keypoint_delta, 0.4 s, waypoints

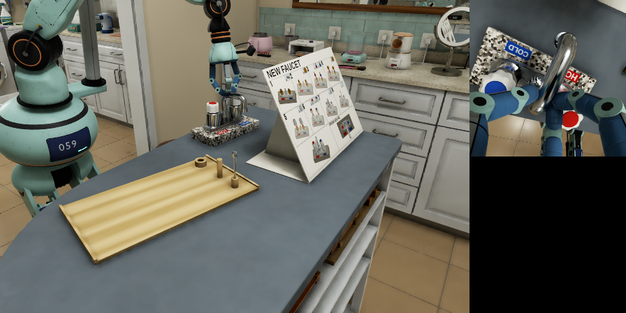R -21 308 1067, 13 98 -16, -73 -2 -68, 14, tips 0 -19 146, 8 10 144, -5 11 143. Camera 1292, 0 45 89, 100 0 0

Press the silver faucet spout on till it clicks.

R497481502515501514485501487t500493501i512502503m485502503
